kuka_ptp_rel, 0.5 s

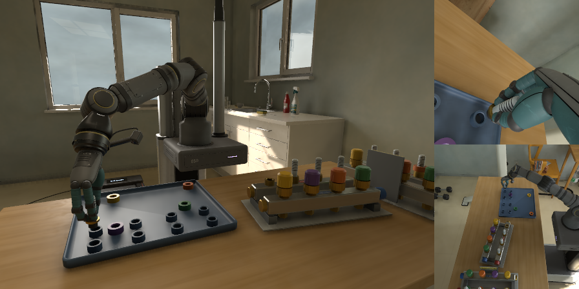R joints 16 62 -48 62 75 45 -55, 561 -369 83, 0 0 -100, 93 -38 0, 7, tips 12 27 105, 20 46 106, 5 47 105. Torso joints 573. Base. Camera 1050 -328 307, -90 39 -21, 39 92 0

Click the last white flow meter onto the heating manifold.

PTP_REL {A1 -17.52, A2 -13.28, A3 -8.27, A4 13.77, A5 -6.98, A6 1.01, A7 5.96}
GRIP(0.0)
SET_thumb({thumb_x 1.2, thumb_y 1.9, thumb_z -0.1})
SET_index({index_x 0.5, index_y -1.8, index_z 0.3})
SET_middle({middle_x 0.2, middle_y -1.5, middle_z 0.0})
